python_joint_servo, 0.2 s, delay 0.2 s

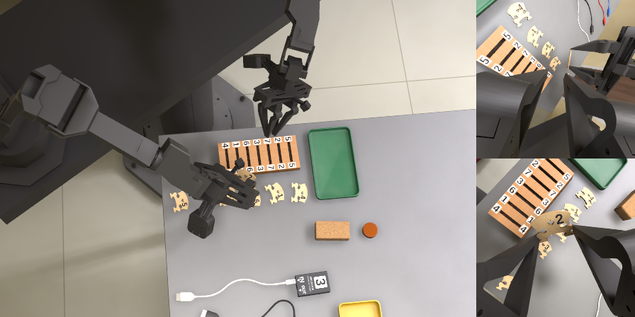R joints 29 26 95 34 47 75, 456 -156 95, 4 49 -87, 92 33 23, 45. L joints 54 31 78 12 29 -133, 415 -45 156, 31 -60 -74, -7 -79 61, 22. Camera 847 -496 1688, -26 22 -94, 63 78 1
right.servo_j([0.504, 0.449, 1.654, 0.598, 0.827, 1.306])
right.gripper.move(0.045)
left.servo_j([0.934, 0.546, 1.361, 0.208, 0.509, -2.314])
left.gripper.move(0.022)

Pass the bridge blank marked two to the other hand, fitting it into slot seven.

right.servo_j([0.580, 0.430, 1.730, 0.897, 0.675, 1.474])
right.gripper.move(0.040)
